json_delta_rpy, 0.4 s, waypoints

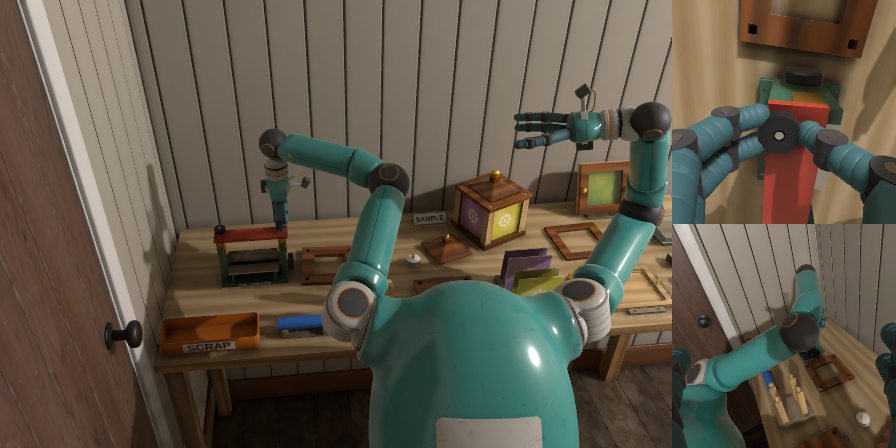R 311 -123 1295, 22 96 -19, 96 -25 -16, 126, tips 0 -75 146, 12 74 147, -12 74 147. L 512 404 944, 1 0 -100, -99 -12 -1, 19, tips 0 17 144, 12 -18 146, -12 -20 146. Base. Camera -812 234 1878, 81 2 -58, 0 -100 -3

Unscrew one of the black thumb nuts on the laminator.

{"right": {"position": {"x": 0.3, "y": 0.4, "z": -0.5}}, "left": {"rotation": {"roll": -0.5, "pitch": 0.3, "yaw": 55.2}, "grip": 0.04, "thumb": {"thumb_x": 0.0, "thumb_y": -15.9, "thumb_z": -7.0}, "index": {"index_x": 0.0, "index_y": 10.2, "index_z": -3.7}, "middle": {"middle_x": 0.0, "middle_y": 14.1, "middle_z": -5.0}}, "base": {"forward": -0.4, "left": 0.3, "turn_left": 0.0}}
